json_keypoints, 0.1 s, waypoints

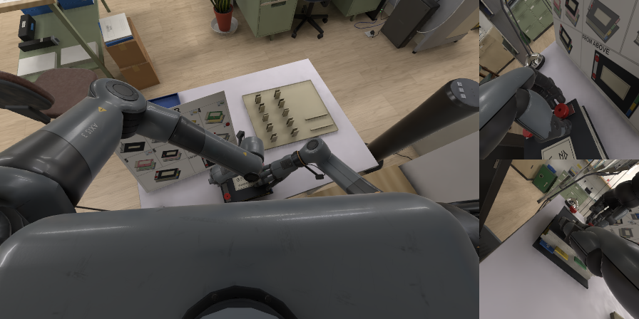R 323 -156 726, -2 24 -97, -25 94 24, 28, tips 58 103 74, 33 143 97, 6 153 101, -22 145 97. L 328 47 784, 0 0 -100, 29 -96 0, 29, tips 17 -24 123, 26 -70 124, 6 -70 124, -13 -40 66. Base. Head -4 68. Camera 105 -4 1500, 38 -2 -93, -7 -100 0
{"right": {"points": [326.4, -185.3, 842.3, 329.3, -178.6, 720.2, 317.6, -133.7, 731.7], "thumb": [58.1, 103.4, 73.7], "index": [33.3, 142.7, 96.6], "middle": [5.6, 152.7, 101.5], "ring": [-21.9, 144.5, 96.5]}, "left": {"points": [327.9, 47.2, 904.2, 335.4, 23.7, 784.2, 321.1, 70.3, 784.1], "thumb": [17.1, -24.4, 123.0], "index": [25.6, -69.7, 124.3], "middle": [5.6, -69.6, 124.1], "ring": [-13.1, -40.3, 65.6]}, "base": [0.0, 0.0, 0.000], "head": [-0.066, 1.186]}

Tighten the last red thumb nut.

{"right": {"points": [323.6, -181.4, 834.3, 325.5, -176.8, 713.3, 317.6, -144.9, 719.0], "thumb": [57.8, 103.6, 73.7], "index": [33.3, 141.7, 98.2], "middle": [3.6, 128.0, 122.1], "ring": [-22.0, 144.7, 96.5]}, "left": {"points": [330.3, 49.4, 904.0, 352.9, 41.4, 783.9, 306.8, 56.8, 784.0], "thumb": [16.9, -24.1, 123.0], "index": [25.4, -69.7, 124.3], "middle": [5.6, -68.8, 124.1], "ring": [-13.3, -40.3, 66.0]}, "base": [0.0, 0.1, 0.000], "head": [-0.072, 1.185]}
